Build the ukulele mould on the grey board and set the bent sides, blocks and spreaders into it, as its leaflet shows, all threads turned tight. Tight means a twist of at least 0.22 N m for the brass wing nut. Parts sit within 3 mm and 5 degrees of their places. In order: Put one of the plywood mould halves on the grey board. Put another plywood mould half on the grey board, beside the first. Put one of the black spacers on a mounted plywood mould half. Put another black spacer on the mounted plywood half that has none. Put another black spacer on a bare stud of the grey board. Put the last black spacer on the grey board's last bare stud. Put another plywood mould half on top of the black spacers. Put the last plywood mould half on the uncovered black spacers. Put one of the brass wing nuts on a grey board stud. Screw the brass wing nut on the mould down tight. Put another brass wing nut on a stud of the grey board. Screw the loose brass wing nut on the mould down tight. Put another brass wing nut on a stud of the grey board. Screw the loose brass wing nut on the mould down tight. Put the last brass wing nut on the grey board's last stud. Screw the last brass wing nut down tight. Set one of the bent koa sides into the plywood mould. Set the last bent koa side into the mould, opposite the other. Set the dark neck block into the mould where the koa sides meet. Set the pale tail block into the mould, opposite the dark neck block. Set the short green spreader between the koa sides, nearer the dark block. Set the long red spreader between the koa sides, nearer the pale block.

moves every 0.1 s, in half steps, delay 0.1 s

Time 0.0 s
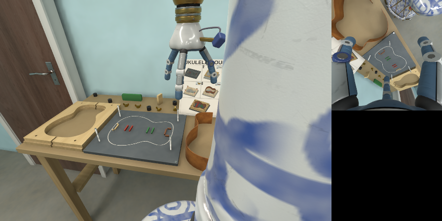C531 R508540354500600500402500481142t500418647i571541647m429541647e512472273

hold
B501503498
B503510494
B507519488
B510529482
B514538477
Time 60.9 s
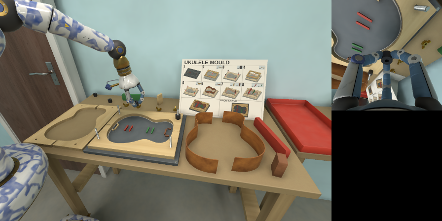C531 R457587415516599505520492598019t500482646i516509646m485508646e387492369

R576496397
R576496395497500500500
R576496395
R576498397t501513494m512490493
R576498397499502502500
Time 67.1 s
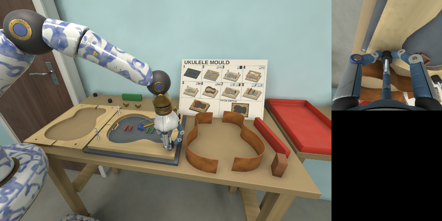C531 R496604362512599502520496598024t500480646i518510646m483509646e416505351

R500454500t500492500i507504500m493504500
R500438500m493504500
R500440500m494504500
R500454500
R500474500
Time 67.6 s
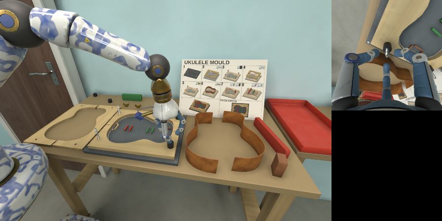C531 R495592362513599502520496598039t500472646i524514646m476513646e413501350

hold
hold
hold
R491500515
R479500534
R461500561500500503500
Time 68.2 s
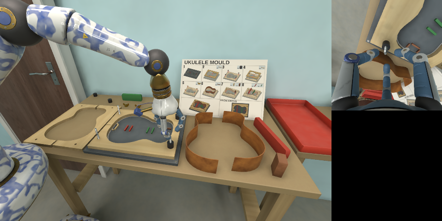C531 R494590364512599502520496598041t500472646i525514646m475514646e412500350

R445500581
R433502597499500504500
R426502602
R426502602499500504500
R425502601
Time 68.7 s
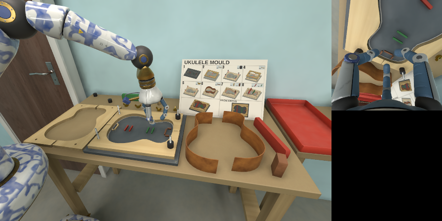C531 R478590386510599502520496598041t500472646i525514646m475514646e403497359

R425504601502500504500
R423504600502500504500
R422504599501500506500
R422506599e463508545
R422506599500500503500
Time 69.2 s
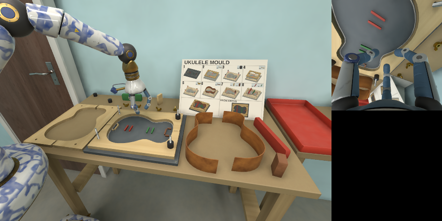C531 R458591412507600502521497598041t500472646i525514646m476514646e393496369

R420508597500500503500
R418508593
R418508593502498504500
R417508595502498504500
R416510592
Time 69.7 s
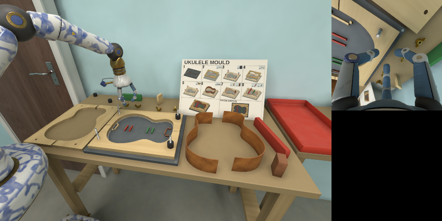C531 R437593438504600502520497598041t500472646i525514646m476514646e384500380

R415510591500500503500
R413510590
R415512591500500503500
R415512591
R417512588502500504500
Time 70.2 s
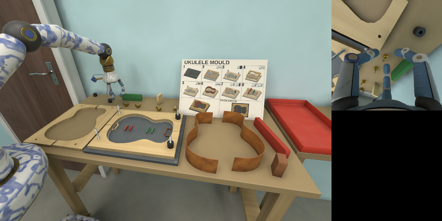C531 R415596461502600501520499598041t500472646i525514646m475514646e376509391

R422510579
R441508560
R461506541
R481502521
hold
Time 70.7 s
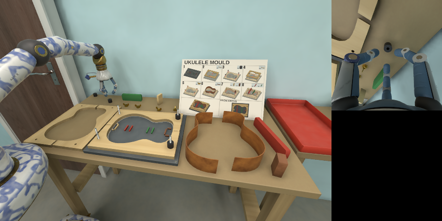C531 R399598477501600501521498598041t500472646i525514646m476514646e372524400

hold
hold
R500506500
R500516500
R501528498
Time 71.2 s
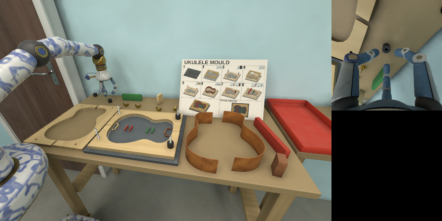C531 R399599478501600502521498598041t500472646i525514646m476514646e371524401

R501538498
R501542498
R500538500
R502530501
R500526500
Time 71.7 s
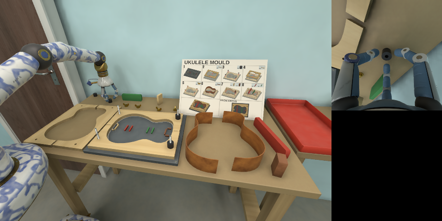C531 R399609478500600502521498598041t500472646i525514646m476514646e372528402

R500516500
R500508500
hold
hold
R500500500
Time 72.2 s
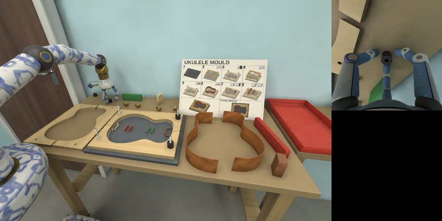C531 R399612478501600502521498598041t500472646i525514646m476514646e372529402

hold
Rt500502500i498499500m501499500
Rt500505500i496498500m503498500
hold
Rt500505500i496498500m503498500
Rt500505500i496498500m503498500
Rt500505500i496498500m503498500
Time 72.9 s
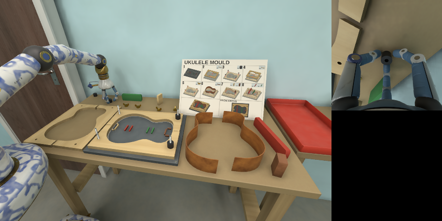C531 R399612478501600502521498598031t500477646i521512646m479512646e372529402

Rt500505500i496498500m504498500
Rt500505500i496497500
Rt500505500i496497500m504498500
Rt500499500i501500500m504498500
Rt500502499i498498499m501500500
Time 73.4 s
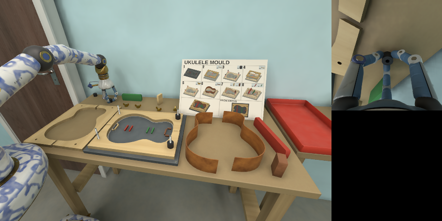C531 R399612478501600502521498598022t500483647i517510647m482510647e372529402

Rt500507497i492495496m506496497
Rt500511495i486492493m510494494
hold
hold
Ri488492494
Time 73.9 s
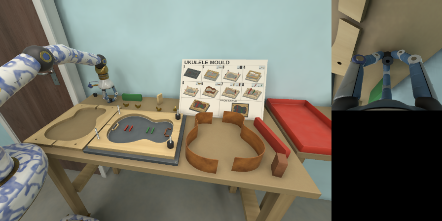C531 R399612478501600502521498598019t500484646i516510646m484509646e372529402

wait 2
R505488494
R509474485
R522458461
R536450437
R551448413t500509496i487491493m511495495
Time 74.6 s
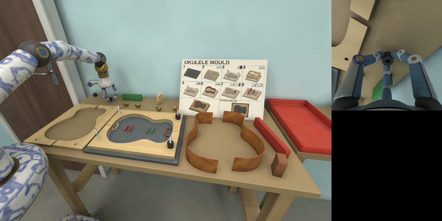C531 R401607474501600502520498598019t500484646i516510647m484509646e372523400

R560452400499500502500t500510495i486490492m512494494e512414441
R563454392t500512495i484489491m514493493e515422438
R561454391498500503500t500512494i483489490e516432437
R564456390
R562458394499500502500
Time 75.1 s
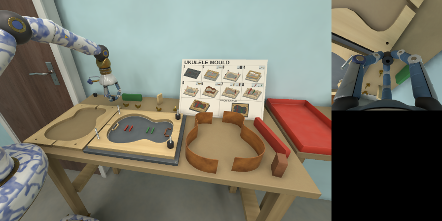C531 R416595449500600503520497598019t500484646i516510646m484509645e375501384

R554470407
R543484427499500502500
R527498455
R514504478t500510495i485490492m511494494
Rt500508497i488492494m509495496
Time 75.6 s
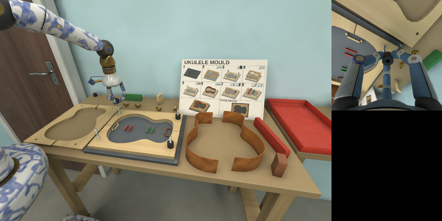C531 R428589428498600503520497598019t500485646i516510646m484509646e379491372

R501502498
hold
Rt500509496
hold
R500502500
R498504499499500502500
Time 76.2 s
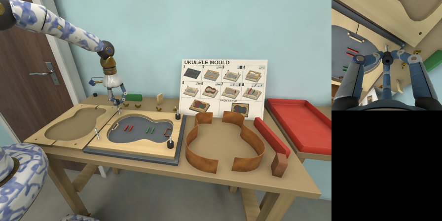C531 R428590427499600503520498598019t500484647i516510646m484509646e379492372

R498506499
R501506498499500502500
R501506498
R500506500
R500508500
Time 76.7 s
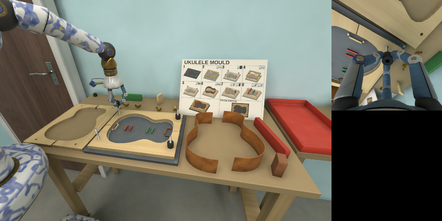C531 R428591427497600502520499598019t500484647i516510646m484509646e380492373

R500508500
R500508500
R500510500
R500510500
R500512500
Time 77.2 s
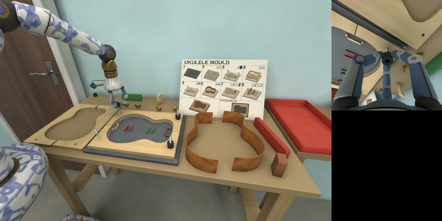C531 R428594427497600502520499598019t500484647i516510646m484509646e381493374

R498512499
R498510499
R500510500
R500510500
R500512500
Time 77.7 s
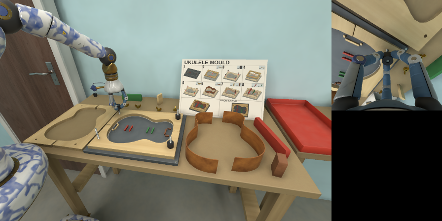C531 R428597427497600502520499598019t500484647i516510646m484509646e381494374

R500512500
R501512498
R501510498
R498510499
R498512499
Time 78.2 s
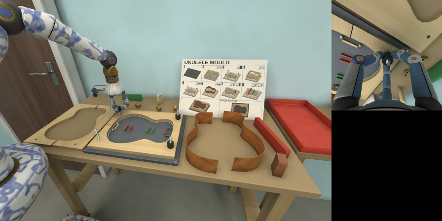C531 R428600427497600502520499598019t500484647i516510646m484509646e382495376

R500512500
R500510500
R500510500
R500510500
R500512500
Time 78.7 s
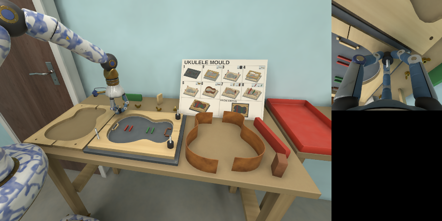C531 R428603427497600502520499598019t500484646i516510646m484509646e382496376

R500510500
R500508500
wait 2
R500502500t501507497i490493495m508497497
R500502500500498500500t500502499i497498499m503499499
Rt500499500i501500500m499500500
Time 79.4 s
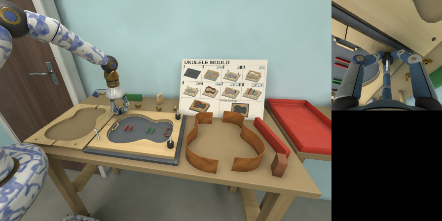C531 R428605427497600502520499598019t500484646i516510646m484509646e383497377

R500500500500500500500t500499500i501501500m499501500
R498490499t500498500i501501500m498501500
R498478499t500498500i502501500m498501500
R500454500t500493500i505502500m495503500
R502436501t500490500i507504500m492505500
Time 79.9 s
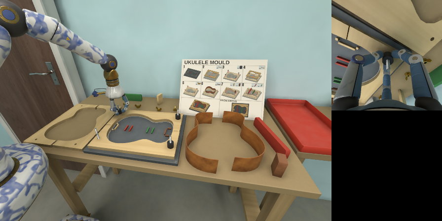C531 R428603426497600502520499598025t500482647i518511647m482510646e382496376

R500436500i505503500m494504501
R500452500t500495500
R500474500i501500500m499500500
hold
hold
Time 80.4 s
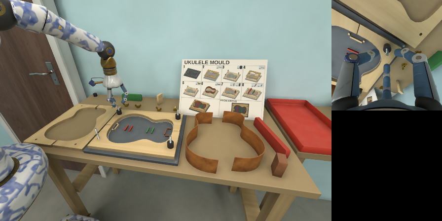C531 R428590427498600502520499598041t500472647i524514647m475515647e380492372

hold
hold
R489502514500502500500
R475504529503504500500
R454506553506506499500
R437506572508508499500
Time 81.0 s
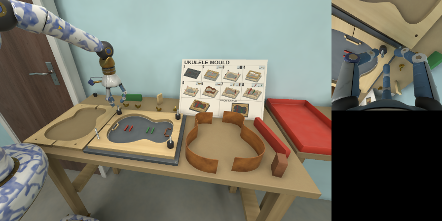C531 R425590431498600503522498598041t500472647i524514647m475514646e379492373

R424508585511508499500
R421510590511508499500
R419510592513510500500
R419510592513510500500
R419510592513510500500
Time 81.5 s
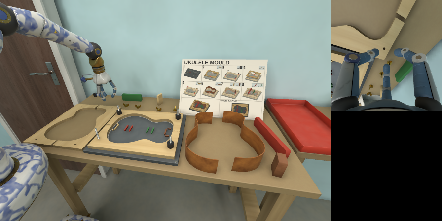C531 R403593456499599513531488594041t500472647i524514647m475514646e369497382

R419510592513510500500
R419510592513510500500e458534538
R419510592513508500500e455540539
R419510592514508501500
R422510591514510501500
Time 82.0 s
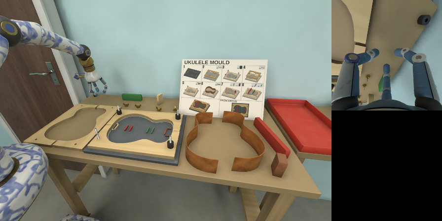C531 R382596480501597523538479590041t500472647i524514647m475514646e359507393

R425508588514510501500
R429508582512508501500
R446506564509506502500
R465506542507504500500
R484502521
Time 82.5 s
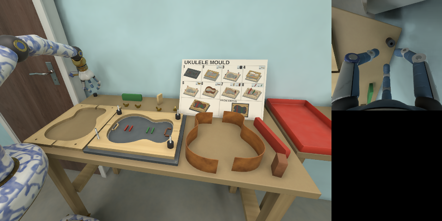C531 R366597498502595530544473585041t500472647i524514647m475514646e353519400

hold
hold
hold
R496506502500502497500
R494514505
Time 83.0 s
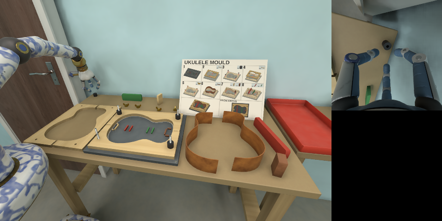C531 R365598499500595532544471585041t500472647i524514647m475514646e353521401

R491528511501502496500
R489540514502502494500
R486544515
R490540513
R496532512
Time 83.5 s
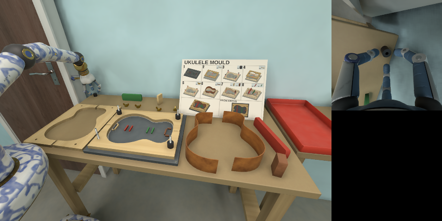C531 R363607503500595532545471585041t500471647i524514647m475514646e352529404

R504524508502502497500
R504516505
R502508504
hold
R502504501
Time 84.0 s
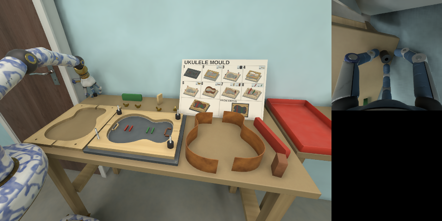C531 R363610504501594533545470584040t500472646i524514647m475514646e352532405

Rt500499500
hold
Rt500502500i497498499m502499500
Rt500504501i495497500m504498501
R502504501500498500500
Rt500504500i496498500m504498500
R502504501t500505500i495497500m505497500
Ri495497500m506497500
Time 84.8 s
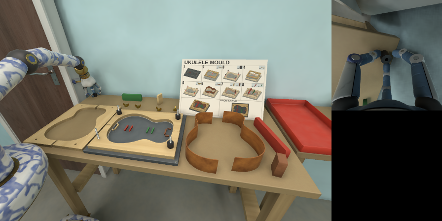C531 R363610504501594533544470584031t500477646i520511647m478512647e353533405

Rt500504501i495497500m505497500
R500502500t500504501i495497500m506497500
R500504500t500502499i495497497m505497497
Rt500507496i489494493m512493493
Rt500511493i483491489m517490489
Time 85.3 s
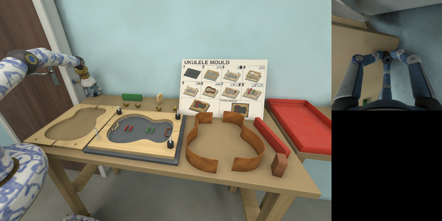C531 R363611504501594533544470584022t500482647i516509648m482510648e353533405

Rm517490490
Ri485492492
hold
hold
R503490492
R508478483500498500500
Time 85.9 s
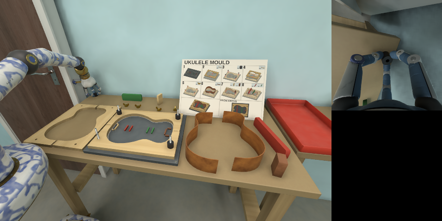C531 R363611504501594533544470584019t500483645i515508646m483509646e353533405

R519468459500494500500
R531464430498488499500
R538462401498480499500
R545470389497478498500
R549480387496478499500
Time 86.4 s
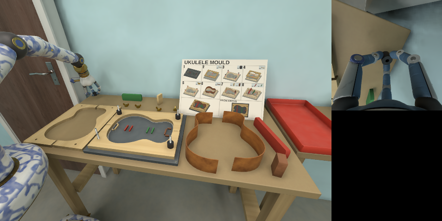C531 R369604491500595532538470588019t500483645i515508646m483509646e355514397

R552480383496480499500
R552480383494480498500
R550480382494480498500
R549480384494480498500
R551480385496480499500
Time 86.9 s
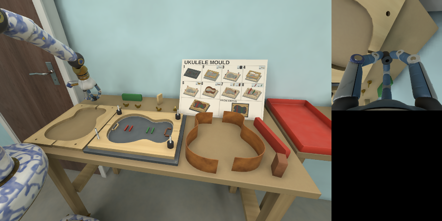C531 R382599461496595530520471594019t500483645i515508646m483509646e364493379

R553480385496478499500
R552480383494478501500
R551480385494480501500
R551480385496480499500
R552480383496480499500
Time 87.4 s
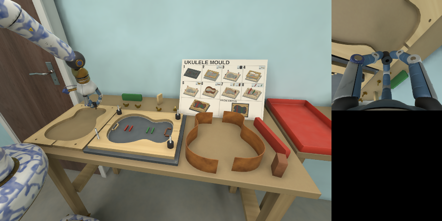C531 R395594431492596527502474596019t500483645i515508646m483509646e372482359

R552480383496480499500
R551480385496480499500
R551482385497478500500
R552482383496478502500
R551484388496480502500
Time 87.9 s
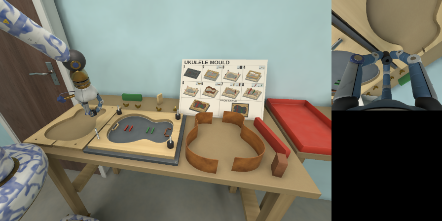C531 R408589401489597523484475596019t500483645i515508646m483509646e372476342

R543492405497484500500
R536502424497486500500
R523508454
R511510479497496500500
R503506492498498499500
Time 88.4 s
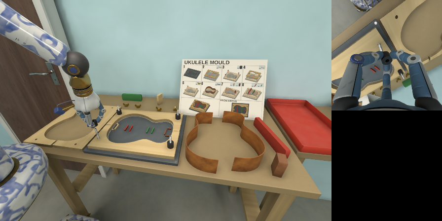C531 R418589378485597520472476593019t500483645i515508646m483509646e373475336

hold
hold
hold
hold
R500502500
hold
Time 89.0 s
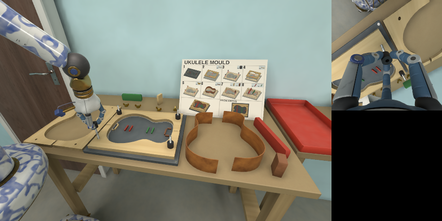C531 R418589378485597520471477593019t500483645i515508646m483509646e373475336

R500504500
R500506500
R500508500
R500508500
R500508500
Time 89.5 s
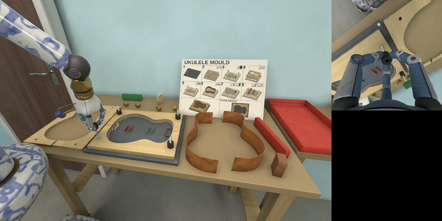C531 R418591378485597520471477593019t500483645i515508646m483509646e374475337

R500508500
R500508500
R500510500
R498510499
R500510500
